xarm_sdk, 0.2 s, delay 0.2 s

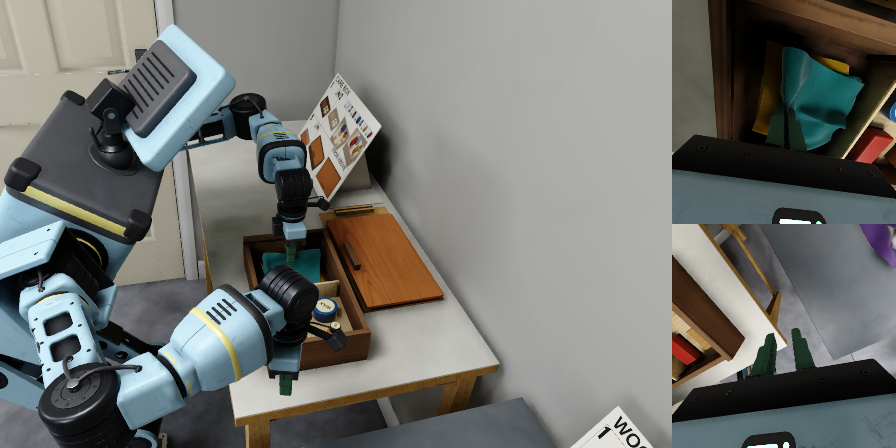R 466 -387 138, 1 0 -100, -15 -99 0, 22. L 493 49 67, 0 0 -100, 16 -99 0, 3. Base. Camera 424 -1009 920, 13 81 -58, 99 -11 7
right.set_servo_cartesian([465.6, -386.9, 138.3, -179.8, -0.3, -8.9])
right.set_gripper_position(173)
left.set_servo_cartesian([493.2, 49.1, 66.9, -179.9, 0.2, 9.2])
left.set_gripper_position(23)
base.move(0.0, 0.0, 0.0)

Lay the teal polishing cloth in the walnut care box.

right.set_servo_cartesian([465.3, -387.0, 137.9, -179.9, -0.3, -8.8])
left.set_servo_cartesian([489.2, 72.2, 44.4, -180.0, 0.2, 9.2])
left.set_gripper_position(170)
